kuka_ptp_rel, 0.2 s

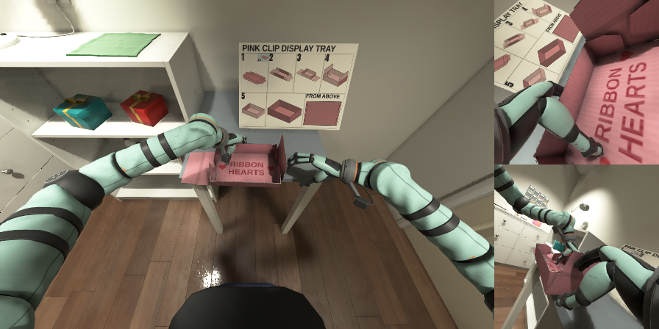R joints 23 57 -15 117 118 -44 -18, 466 -144 867, 7 66 -75, 55 60 58, 57, tips 13 4 105, 17 73 105, 3 75 105. L joints 70 40 -54 94 72 -69 44, 593 36 813, 4 -4 -100, -77 64 -6, 81, tips 13 12 102, 17 -80 106, 3 -90 105. Torso joints 161. Base. Head 0 39. Camera 197 -1 1266, 61 0 -79, 0 -100 0

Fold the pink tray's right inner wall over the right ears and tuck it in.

R: PTP_REL {A1 -1.27, A2 -0.37, A3 -3.68, A4 4.78, A5 -14.55, A6 11.17, A7 11.44}
R: GRIP(63.0)
R: SET_thumb({thumb_x 0.0, thumb_y -2.0, thumb_z -0.2})
R: SET_index({index_x 0.1, index_y 3.1, index_z 0.1})
R: SET_middle({middle_x 0.0, middle_y 1.6, middle_z 0.1})
L: GRIP(68.9)
